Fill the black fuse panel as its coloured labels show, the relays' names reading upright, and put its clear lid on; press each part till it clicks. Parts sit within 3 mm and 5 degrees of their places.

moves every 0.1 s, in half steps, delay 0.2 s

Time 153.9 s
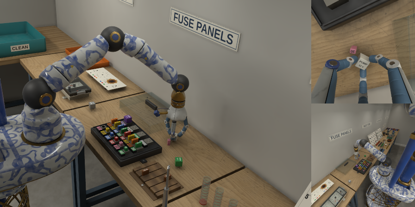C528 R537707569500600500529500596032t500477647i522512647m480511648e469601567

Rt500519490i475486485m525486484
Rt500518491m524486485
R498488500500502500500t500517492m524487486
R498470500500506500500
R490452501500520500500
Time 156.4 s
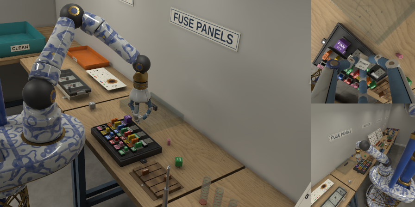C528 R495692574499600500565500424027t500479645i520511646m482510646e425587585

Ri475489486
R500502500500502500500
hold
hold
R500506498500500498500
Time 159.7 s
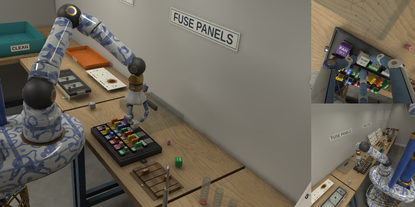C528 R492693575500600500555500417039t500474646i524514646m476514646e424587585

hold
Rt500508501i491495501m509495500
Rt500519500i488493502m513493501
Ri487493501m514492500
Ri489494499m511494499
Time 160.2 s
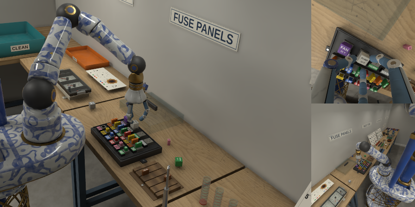C528 R492693575500600500555500417027t500480647i519511648m481511648e424586585

hold
hold
hold
hold
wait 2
R500510500
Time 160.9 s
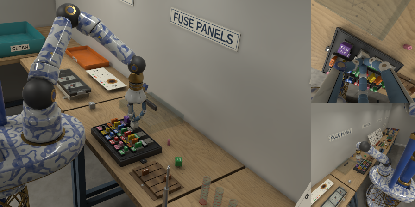C528 R492693575500600500555500417003t500490647i508505647m492505647e424586585

R500522500e504516513
R500526498e506518513
R500530498t500498501i501501500m499501501e511516510
R500526498t500497502i502502501m498502501e509512507
Rt500496503i503503502m497503503e507510507
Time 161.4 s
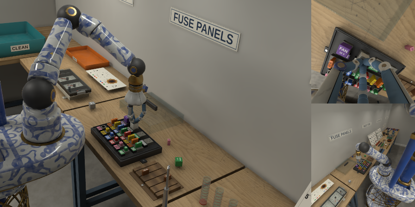C528 R492695575500600500555500417001t500491646i508504646m492504646e425588586

Rt500495504i504504503m496504504
Rt500494505i504505504m495505505
R500520498t500495503i503504503m496504503
R500508498t500498501i501501501m499501501
R503494496498498500500t500499499i500500499m499500499
R513484494498492500500t500498499i501500499m498501499
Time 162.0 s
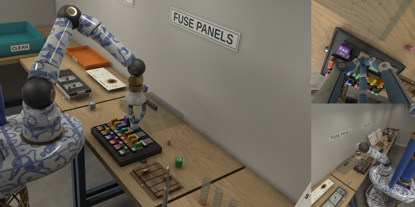C528 R492695575500600501555500417001t500492647i508505647m493504647e425588586

R526476489498482500500t500496499i504502499m496502499
R549480482500466500500t500490500i509505500m491505500
R570486475500454500500t500487501i512507501m489507501
R581492470500448500500
R583496471500446500500
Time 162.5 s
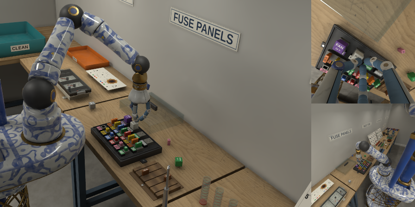C528 R500691572500600500570500429015t500484646i513508646m487507646e433587583

R581502470500446498500
R578506472500448498500m499501500e568526477
R578516472500448500500
R576532474500450500500m499500500
R563550478500458498500
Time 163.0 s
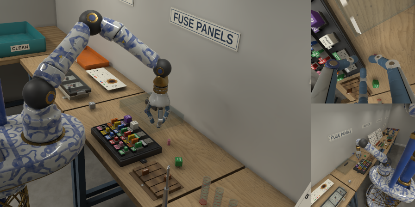C528 R520691565500600500594500466031t500476647i521512647m480512647e449591577

R545562484500468498500
R523556491502480498500
R508542497502490498500
R500522500
hold
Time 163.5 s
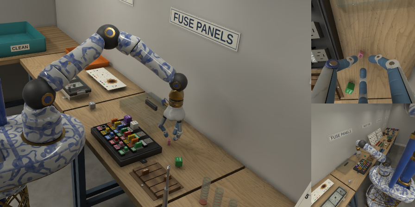C528 R534704560499600499600501500032t500476647i521512647m479512647e464602572

hold
hold
Rt500495500i487493500m513493500
hold
Ri488493500m512493500
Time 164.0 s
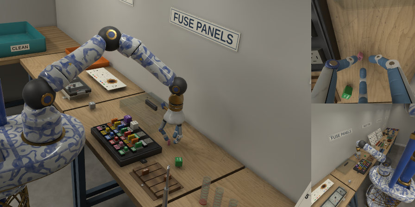C528 R534706560500600500600500502032t500476647i521512647m480512647e465603572

Ri494496499
hold
hold
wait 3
R499502504
R499504508498502500500
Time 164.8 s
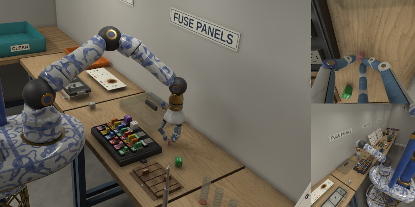C528 R534706560500600500600500502014t500472647i508504647m493504647e465603572

R499508506
R500512502
R500512500
R500510500
R500506500
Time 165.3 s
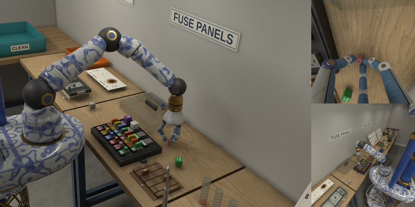C528 R534709561500600499600500501014t500472647i508504647m493504647e465604573

hold
hold
R498498500500498500500t500503500i497499500m504498500
Rt500506500i496498500
R498498500500498500500e497500504
Rt500506500e499504504
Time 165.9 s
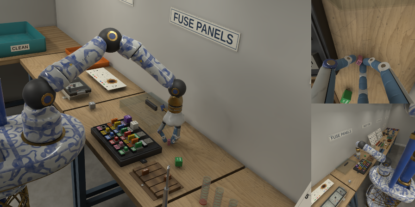C528 R534710561500600499600500502013t500473647i507504647m493503648e466604573

Rt500501500i496499498m504498498
Rt500508496i486493491m514492491
Rt500516492i477488483m524487482
Rt500522489i472485477m529484476
Rt500520490
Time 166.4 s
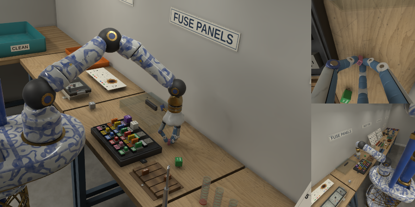C528 R534709561500600499600500502006t500479646i506502647m495502648e465605574

R500496498
R498480500
R492458501500498500500
R471436504500492500500
R448426509500488500500
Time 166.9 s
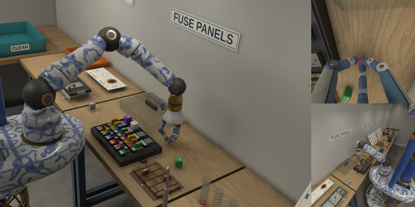C528 R533705561500600499600500503005t500479646i505502647m495502647e464602573

R425436514500484502500e431432505
R409454518500480502500e423436506
R400470521500478502500e419440499
R394482520500478502500e420444491
R395490518500476502500e425450486
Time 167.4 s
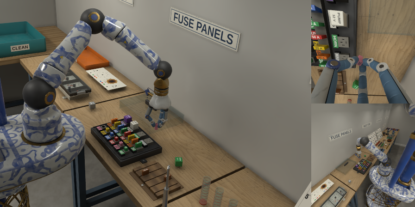C528 R516691564500600500599500516005t500479646i505502647m495502647e449587573

R394496520500476502500
R396500521498478502500
R394502520498478502500
R394504520500478502500
R397508519500478502500
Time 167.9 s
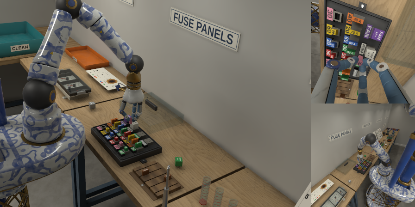C528 R485690570500600499592500539005t500479646i505502647m495502647e425571567

R403516517500478502500
R415522517500480502500
R444528513500488502500
R471530506500494502500
R490518501
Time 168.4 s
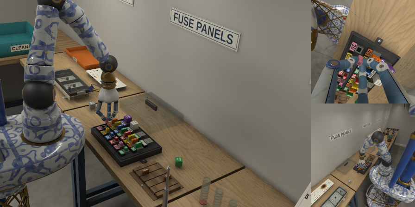C528 R462694574500600499584500554005t500479646i505502647m495501647e415566561

Re499504506
hold
hold
hold
R500500500
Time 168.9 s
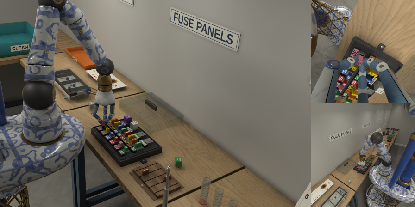C528 R460697574500600499583501555005t500479646i505502647m495502647e415567563

R500504500
R502508502500500498500
R502514502
R502516500
R502514498
R500506500
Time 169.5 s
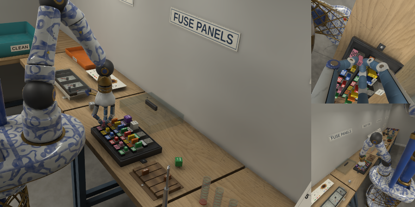C528 R460699574500600499583500555005t500479646i505502647m495502647e416569565

hold
hold
R500508500t500523488i469483473m532483471
R500512500t500527484i465481465m536480463
R500506500t500528483i464480463m537480462
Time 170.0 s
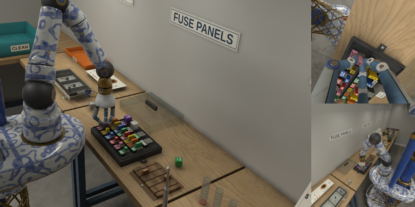C528 R460700574500600499583500555005t500480646i505502647m495502647e417569566

R500502500
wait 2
Rt500492500i496499497m506497495
Rt500485500i502502500m497502500
Rt500484499
R498500500t500490500
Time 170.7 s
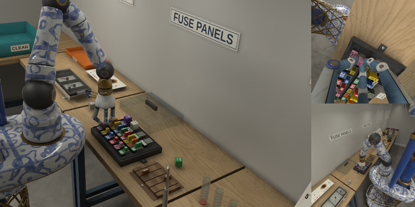C528 R460701574500600499583500556008t500477645i506502646m495501647e418569566

Rt500502501
Rt500507502
hold
hold
hold
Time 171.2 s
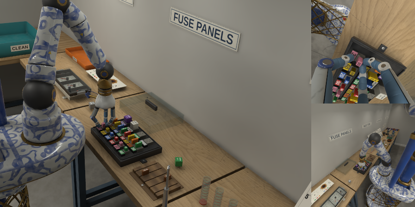C528 R460701574500600499583500555016t500470646i507504647m492504647e418569566

hold
R502488500
R502476500
R498474500
R493480495
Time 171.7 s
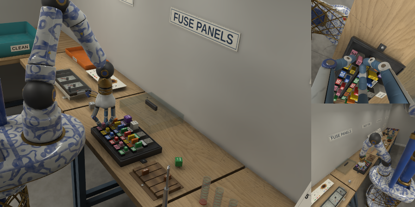C528 R460699575500600500583500555015t500471646i507504647m492504647e416568564

R487490490500498502500
R483498488
R487510490
R494518497
R500522500
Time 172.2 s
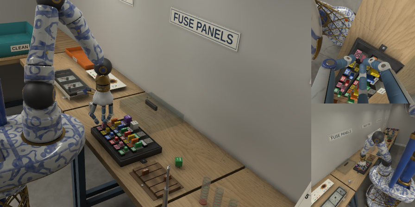C528 R457697572500600500583500556014t500471646i507504647m492503647e414566560

R500526500i500502501m500502501
Ri501503502m499504502
R496516499i502506504m498508504
Ri501507504m497510505
R498516500i500508504m498511505
